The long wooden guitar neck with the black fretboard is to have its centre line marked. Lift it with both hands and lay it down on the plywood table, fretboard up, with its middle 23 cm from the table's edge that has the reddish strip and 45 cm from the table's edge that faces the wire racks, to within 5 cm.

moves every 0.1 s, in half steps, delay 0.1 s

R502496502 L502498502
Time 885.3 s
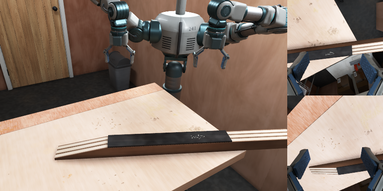C531 R476595491501600500600499492096e431525555 L565585463500600500600500492096e639545493

R495500508498502496500 L508502497500494500500
R481508517491506491500 L517510491500486500500
R466516526487512483500 L527518484500478500500
R456522535484516477500 L535526478500470500500
R452528535484518473500 L536528473500466500500
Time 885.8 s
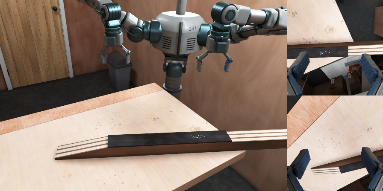C531 R470599496513599491598486485096e419537567 L570589459500600500600500507096e642548494

R454530531484518473500 L536530471500464500500
R463528521488518477500e443678542 L532526476498468500500
R479522511493514484500e466672502 L525518482498476498500
R488516507497510488500e490682469 L521514487500482498500
R490514505499510490500e509668457 L521512489500484500500
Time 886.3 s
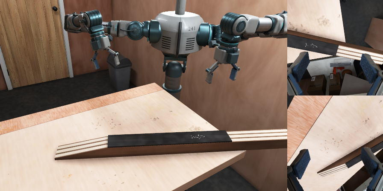C531 R462605499530593477590464475096e406586573 L577596453500600500594500533096e646551494

R486520505499514490500e517620483 L521514489500484500500
R486524497499520486500e518582503 L525520486500476500500
R485532487501526482500 L533526482498468500500
R494536468505530482500 L535530478498464500500
R507534451509532485500 L532532476500464500500
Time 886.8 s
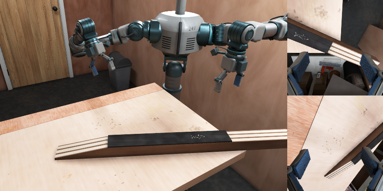C531 R458613495539587471577451458096e410610572 L584603448500600500583500555096e650554495

R518532435513534491500e492466466 L530532476500464500500e506510502
R523528424516534495500e499480434 L531530480500464500500
R530526418518534499500e521518398 L531530482500464500500
R542522413520534503500e542540375 L529532482500464500500
R550520408521532507500 L527530480498464500500
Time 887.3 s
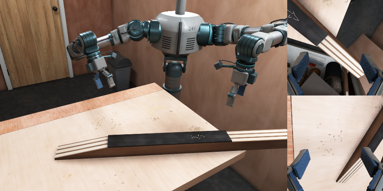C531 R465622474535590475557458430096e414610551 L591612442500600500560500580096e652557495

R552518406521530509500e561516369 L527530482498464500500
R554514408519530511500e560490380 L525530484500464500500
R554510410517530515500e558466388 L525530486500464500500
R552510410517528517500e563452393 L523530486498464500500
R552510410517528517500e575454399 L521530489498464500500
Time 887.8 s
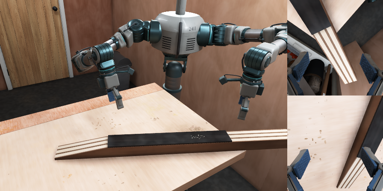C531 R480627449520597486539479410096e430607520 L598621436500600500529500596096e653561495

R554510410517530517500e587450402 L519530489500464500500
R552510412515530517500e598452409 L517530489500464500500
R545506423511526517500 L515526491498468500500
R538504437509522513500 L512520495498474500500
R525504454505518510500 L510514497500480500500
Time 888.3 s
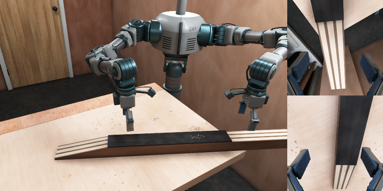C531 R493630427504600498518498402096e455596498 L602629433500600500499500600096e654564494

R516502469503514508500 L506510500500486500500
R509500483500510506500 L502504500500490500500
R503500492500506502500 L500500502500494498500
hold
hold
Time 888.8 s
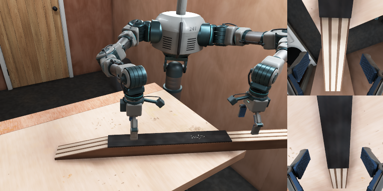C531 R496631421500600501510501400096e464594494 L604631432500600500490500599096e654565494

L496496502
hold
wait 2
R498496504 L498496504
R496494506 L496494506
hold
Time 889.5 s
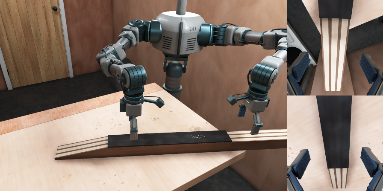C531 R496631421500600500510500401096e463594494 L603631432500600500490500600096e654565494

L498494504
hold
hold
R504514502 L504516502
R508534499 L508536501
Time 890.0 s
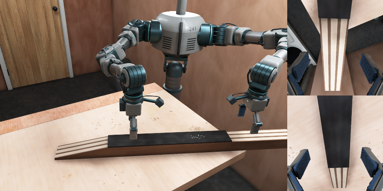C531 R496632421500600500510500401096e464594494 L603632432500600500490500600096e654566494

R508558499 L508560501
R504568502 L504570502
R500558504 L500562502
R498540504498498500500 L498542502498498500500
R498526504 L498524504e491512493
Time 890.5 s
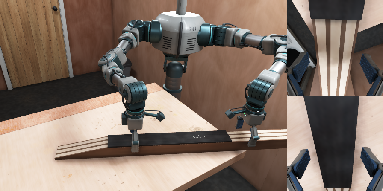C531 R498647421500600500510500401096e465602495 L605648432500600500489500599096e654573493

R498514504 L498514506e492502495
R498504504500500500500 L498504504e492502495
L498500502
hold
R500496504500500500460 L498496502500500500460
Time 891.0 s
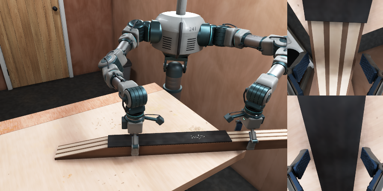C531 R498650420500600500511500401096e465603495 L605651432500600500489500599096e653573492

R500498504500500500460 L498496504500500500460
R498498504500500500460 L498496504500500500460
R498498504500500500460 L498496502500500500460
R498496504500500500460 L498498506502500500460
R498498504500500500490 L498498504500500500490
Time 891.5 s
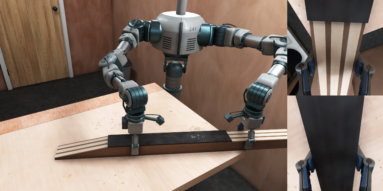C531 R498650420500600500511500401065e466603495 L605650432500600500489500599065e653573492

R498498504500500500490 L498498504500500500490
R498498504500500500490 L498498504500500500490
hold
hold
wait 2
R498486504 L498486504
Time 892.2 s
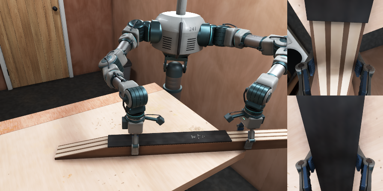C531 R498650420500600500511500401065e466603495 L605650432500600499489501599065e653573493

R498472504 L498474504
R498450504 L498450504
R498430506 L498432504
R498420506e507460491 L498422506
R500426506e511460489 L498430506
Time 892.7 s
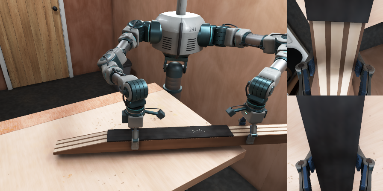C531 R498639420500600500511500401065e465598494 L605640432500600500489500599065e655569494

R498444504e511468491 L498446504
R500462504500502498500e512478493 L498462504
R498474504 L498474502
R498480504 L498482504
hold
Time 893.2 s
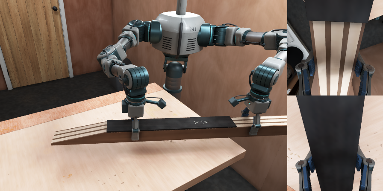C531 R498631420499600500511501401065e465593493 L605632431500600500489500599065e655565495

hold
R498490506500504498500
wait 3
R499488508
hold
R499488508
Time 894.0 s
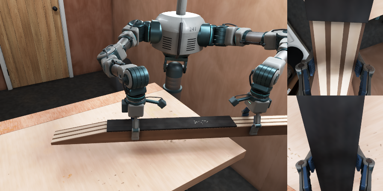C531 R498631420500600500511500401065e465593494 L605632431500600500489500599065e655565495

hold
hold
R485488511 L483488511
R469486518 L467486518
R448486526 L448486526
R434488531 L432488531
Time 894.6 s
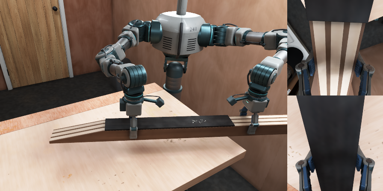C531 R494630422500600500511500401065e459594496 L601632433500600500489500599065e653565494

R418490536500502498500 L414490536
R407492541 L405490541e448490474
R403490543 L399490543e442488474
R405490543 L401490543500500502500e438490474
R407490542 L403490543
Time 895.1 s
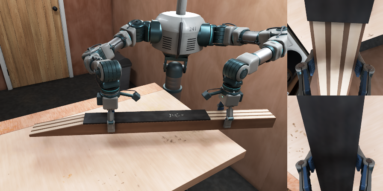C531 R470630431500600500511500401065e441597507 L577632442501600500489500599065e640562488

R407490542 L403490543
R409490542e455492539 L403492543500498502500
R409490542502500500500e461492539 L405490543
R411488540e466492536 L405490541
R411490542e468492536 L407490540
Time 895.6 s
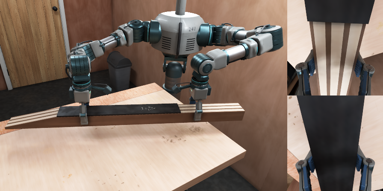C531 R443631440500600500512500401065e427596520 L550632453501600501488499599065e621560483

R413490542e471488538 L407492541
R411492542 L406494539498498504500
R415504540500500500500 L408506538
R421520540 L414520536
R438532532 L432534529
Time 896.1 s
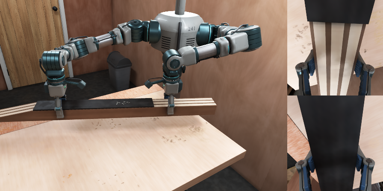C531 R417633450500600500513500401065e418594531 L525634463502600501488499599065e599562481

R460540525 L453542521
R483540515 L479542511
R501536508 L496536504
R510526505 L504528502
R510518505 L506520500
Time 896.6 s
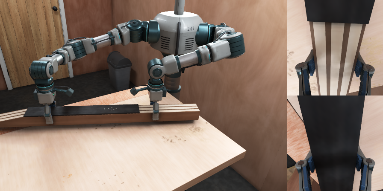C531 R408646453500600500513500401065e417598535 L515647467501600501488499599065e592570481

R508510505 L504510500
R508506503 L504504500
hold
L504494502
hold
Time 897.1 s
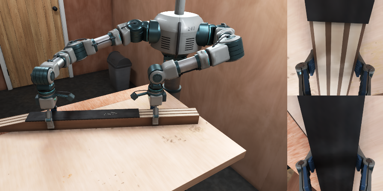C531 R408650453501600500512499401065e418599535 L515651467501600501488500599065e591572481

hold
R508496503500498502531 L504498502498498502531
hold
hold
L506500500
R502500502502500500500
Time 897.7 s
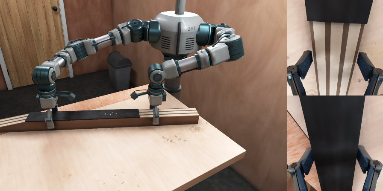C531 R409649453500600499513499401095e418600534 L515651467500600500487500599096e591572481

hold
R502484504 L502484502
R502460504 L502460502
R502432504 L504432502e500462506
R504410502 L504410502
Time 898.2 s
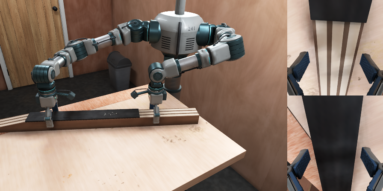C531 R408645453500600500513500401096e417597534 L515646467500600500487500599096e592567481

R509398507 L508398505
R517398517e496462498 L517400515
R522414527 L524414524
R522432529 L526434526
R518456525 L522456523
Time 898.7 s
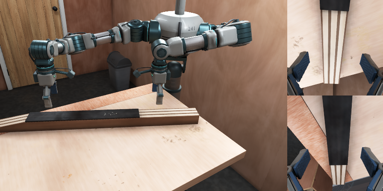C531 R411621457499600500513500401096e415589536 L518622470500600499487500599096e598554484

R511476515 L513476513
R506488506 L506488506
R504494502500500498500
hold
R502496504
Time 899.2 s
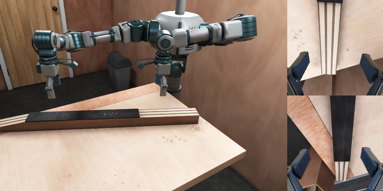C531 R413617460500600500513500401096e415588537 L521617472500600500487500599096e600552484

hold
hold
hold
R506496500 L506498502
R508496499
hold
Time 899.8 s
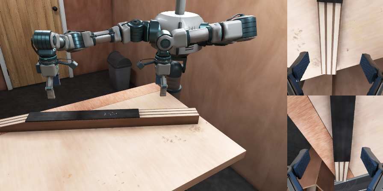C531 R413617459500600500513500401096e415588536 L521618472500600500487500599096e600552484

R504496502 L504496502
hold
hold
hold
hold
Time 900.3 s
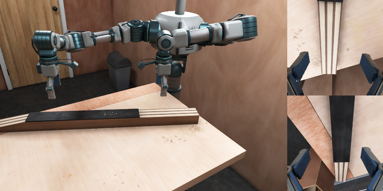C531 R414617459500600500513500401096e415588536 L521617472500600500487500599096e601552484

hold
hold
hold
hold
hold
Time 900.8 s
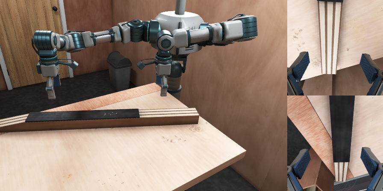C531 R414617459500600500513500401096e415588536 L521617472500600500487500599096e601552484

done
